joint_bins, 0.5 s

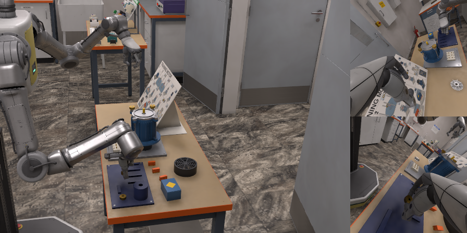R joints 4 24 -2 109 65 -98 -67, 462 -268 47, 0 5 -100, 2 100 5, 9, tips 17 33 122, 18 68 123, 7 48 68, -11 46 60. L joints 23 45 0 122 71 -95 -10, 563 318 308, 0 1 -100, -63 78 1, 18, tips 16 -27 122, 17 -75 123, 7 -47 80, -11 -43 71. Torso joints 854. Base. Camera 335 -1644 963, 21 88 -43, 98 -22 4

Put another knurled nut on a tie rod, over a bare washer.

154 114 113 144 106 133 192 0 128 128 127 128 128 128 128 128 128 128 128 128 128 128 128 128 128 128 128 44 128 128 128 128 128 128 128 128 128 128 128 128 128 128 128 128
